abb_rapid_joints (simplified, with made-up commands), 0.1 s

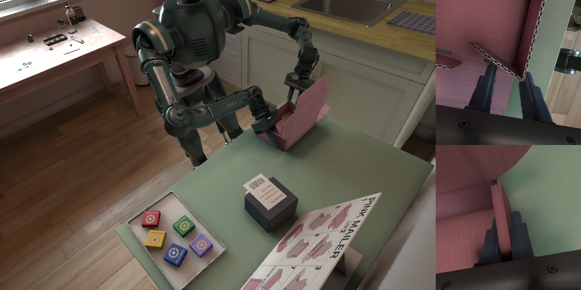R joints 66 24 -91 105 25 -82 86, 513 -47 25, 66 -1 -75, 0 -100 1, 9. L joints 55 50 -63 109 79 -83 -37, 424 170 44, 0 -27 -96, -100 0 0, 29. Torso joints 359. Base. Camera 915 -695 783, -53 46 -71, 70 71 -7
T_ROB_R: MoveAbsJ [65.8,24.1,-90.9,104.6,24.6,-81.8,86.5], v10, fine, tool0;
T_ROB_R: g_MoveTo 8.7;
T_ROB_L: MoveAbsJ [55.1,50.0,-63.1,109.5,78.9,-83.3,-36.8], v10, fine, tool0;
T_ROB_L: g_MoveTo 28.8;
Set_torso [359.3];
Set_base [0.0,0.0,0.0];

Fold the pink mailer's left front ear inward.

T_ROB_R: MoveAbsJ [65.7,23.7,-91.5,104.4,23.4,-82.1,86.7], v30, fine, tool0;
T_ROB_R: g_MoveTo 0.0;
T_ROB_L: MoveAbsJ [55.8,53.4,-61.3,105.7,82.0,-84.5,-43.5], v300, fine, tool0;
T_ROB_L: g_MoveTo 1.8;
Set_base [0.0,-0.1,0.0];
